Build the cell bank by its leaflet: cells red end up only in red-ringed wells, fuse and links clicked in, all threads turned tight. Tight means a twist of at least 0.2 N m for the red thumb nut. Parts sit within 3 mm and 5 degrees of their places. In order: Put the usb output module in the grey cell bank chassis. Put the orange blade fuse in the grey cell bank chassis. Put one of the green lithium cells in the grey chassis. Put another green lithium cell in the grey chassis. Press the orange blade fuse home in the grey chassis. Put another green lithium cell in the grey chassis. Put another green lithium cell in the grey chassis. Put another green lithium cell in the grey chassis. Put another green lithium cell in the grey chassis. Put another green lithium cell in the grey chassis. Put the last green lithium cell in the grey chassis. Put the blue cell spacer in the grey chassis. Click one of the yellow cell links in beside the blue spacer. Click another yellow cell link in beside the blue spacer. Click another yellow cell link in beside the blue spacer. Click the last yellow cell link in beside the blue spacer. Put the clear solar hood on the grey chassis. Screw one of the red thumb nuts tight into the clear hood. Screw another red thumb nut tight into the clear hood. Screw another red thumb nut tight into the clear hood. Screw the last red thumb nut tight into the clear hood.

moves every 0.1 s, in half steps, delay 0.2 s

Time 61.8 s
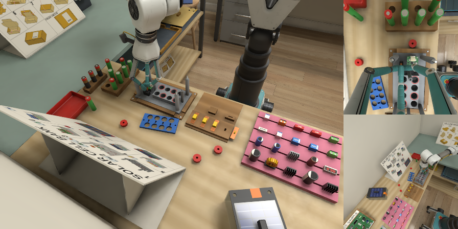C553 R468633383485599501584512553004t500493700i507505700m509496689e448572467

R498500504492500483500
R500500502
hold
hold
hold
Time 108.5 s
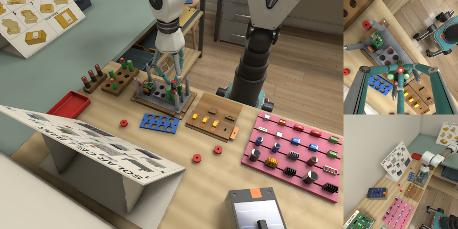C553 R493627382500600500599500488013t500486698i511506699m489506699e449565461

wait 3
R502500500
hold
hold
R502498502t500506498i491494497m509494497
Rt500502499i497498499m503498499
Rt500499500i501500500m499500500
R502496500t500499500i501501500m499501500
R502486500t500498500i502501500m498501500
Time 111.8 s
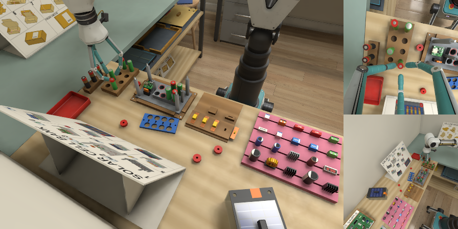C553 R435623393500600500568500427029t500480699i518510700m482511700e448564483

R502538500
R504528500
hold
hold
hold
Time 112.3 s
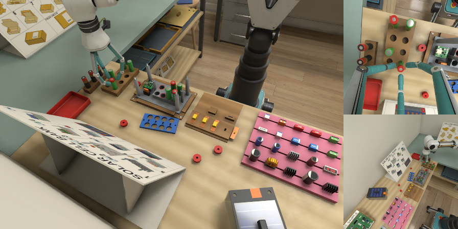C553 R435629392500600500568500427029t500480699i518510700m482511700e448565484

hold
hold
Rt500505500i495497500m505497500
hold
Rt500505500i495497500m505497500
Rt500503499i496498498m504498498
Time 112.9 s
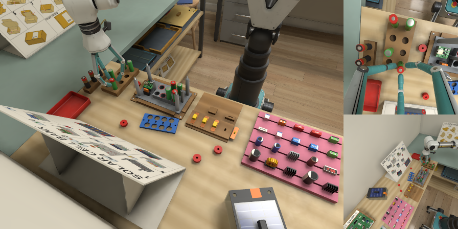C553 R435630393500600500568500427024t500482700i516509700m484509700e448565484

Rt500507498i491495497m509495497
Rt500501500i497499499m503498499
Rt500505499i493496498m507496498
Rt500509497i488493496m512493496
R502492500t500511496i486492495m514492495
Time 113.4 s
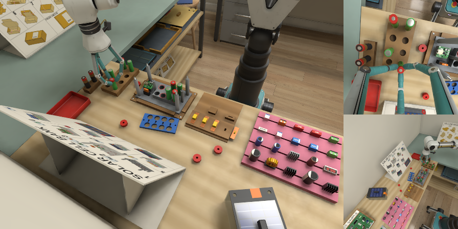C553 R435630393500600500568500427016t500486699i512507699m488507699e448565484

R502482500
R502460500t500509497m513493495
R504434500
R512406500500498500500t500509497
R525380493500492500500e499470478
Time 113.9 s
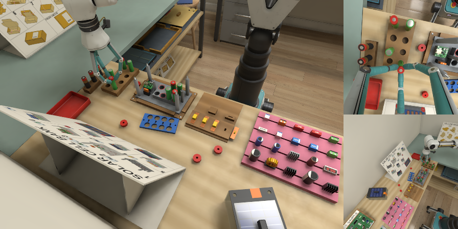C553 R435627392500600500568500427013t500487699i512506699m489507699e448565484

R554378485500482500500e499464472
R594396471500468500500
R628426462502458500500
R649452456502452500500
R657474451502450500500
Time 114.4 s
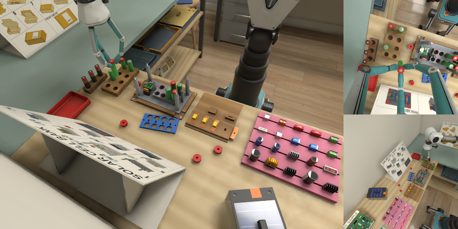C553 R442608390500600499574499432013t500487699i512506699m489507699e448559479

R659490451500450500500e505488430
R648518458500454500500e506494434
R623550465500464498500
R590574477500476498500
R552584486
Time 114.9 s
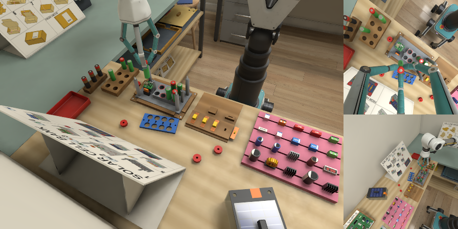C553 R474604380499600500593501463013t500487699i512506699m489507699e448556465

R525570495
hold
R504518502
hold
hold
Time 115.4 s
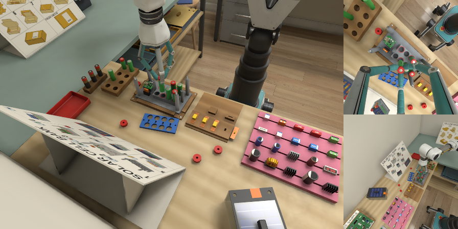C553 R483618377500600500596500471013t500487699i512506699m489507699e449561460

hold
R502514500
R504530500
R504540500
R504538500
R504534500
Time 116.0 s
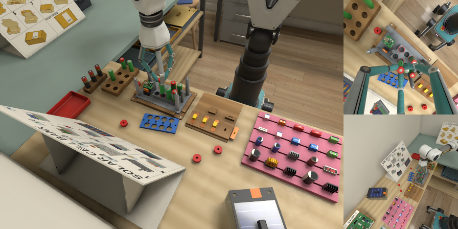C553 R483619377500600500596500471013t500487699i512506699m489507699e449562461

R502530500
R502522500
hold
hold
hold
